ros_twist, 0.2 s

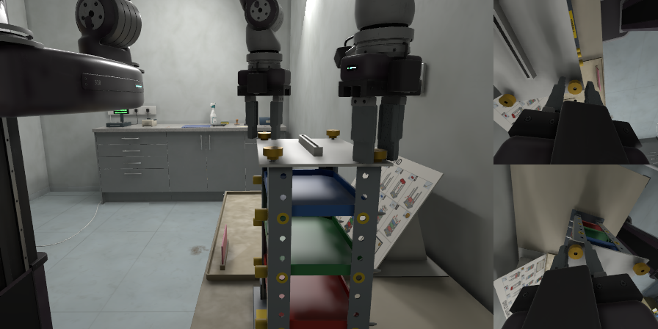R 528 -129 370, 1 0 -100, -90 -44 -1, 34. L 390 100 373, 0 0 -100, -92 40 1, 39. Base. Camera 358 -565 444, -1 98 -20, 100 0 -1

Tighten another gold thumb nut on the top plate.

right_twist: {linear: {x: 0.000, y: 0.002, z: -0.001}, angular: {x: -0.01, y: -0.01, z: 1.92}}
right_gripper: {position: 0.034}
left_twist: {linear: {x: 0.000, y: 0.000, z: 0.000}, angular: {x: 0.00, y: 0.00, z: 0.00}}
left_gripper: {position: 0.039}
cmd_vel: {linear: {x: 0.000, y: 0.000}, angular: {z: 0.00}}
